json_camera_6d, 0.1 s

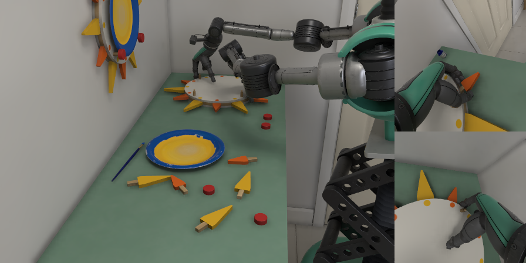R 26 -212 1640, 16 93 32, -61 -17 78, 91, tips 15 -12 123, 22 93 128, 6 95 127, -10 40 66, -21 39 60. L 203 -130 1503, 6 88 46, -67 38 -64, 33, tips 29 -23 124, 24 -72 126, 9 -69 124, -10 -43 56, -22 -41 51. Base. Camera 603, -3 -89 -46
{"right": {"position": [0.026, -0.212, 1.640], "rotation": [-0.779, 0.317, -0.541, -0.608, -0.167, 0.776], "gripper": 0.091, "thumb": [0.015, -0.012, 0.123], "index": [0.022, 0.093, 0.128], "middle": [0.006, 0.095, 0.127], "ring": [-0.010, 0.040, 0.066], "little": [-0.021, 0.039, 0.060]}, "left": {"position": [0.203, -0.130, 1.503], "rotation": [0.738, 0.274, -0.616, -0.672, 0.380, -0.636], "gripper": 0.033, "thumb": [0.029, -0.023, 0.124], "index": [0.024, -0.072, 0.126], "middle": [0.009, -0.069, 0.124], "ring": [-0.010, -0.043, 0.056], "little": [-0.022, -0.041, 0.051]}, "base": [0.000, 0.000, 0.000]}

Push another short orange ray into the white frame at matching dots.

{"right": {"position": [0.027, -0.211, 1.639], "rotation": [-0.779, 0.318, -0.541, -0.606, -0.162, 0.779], "gripper": 0.093, "thumb": [0.015, -0.012, 0.123], "index": [0.022, 0.096, 0.127], "middle": [0.006, 0.104, 0.126], "ring": [-0.010, 0.040, 0.065], "little": [-0.021, 0.039, 0.060]}, "left": {"position": [0.208, -0.127, 1.499], "rotation": [0.749, 0.257, -0.611, -0.658, 0.404, -0.636], "gripper": 0.033, "thumb": [0.022, -0.023, 0.125], "index": [0.024, -0.071, 0.126], "middle": [0.007, -0.069, 0.125], "ring": [-0.010, -0.043, 0.059], "little": [-0.022, -0.040, 0.055]}, "base": [0.000, 0.000, 0.000]}
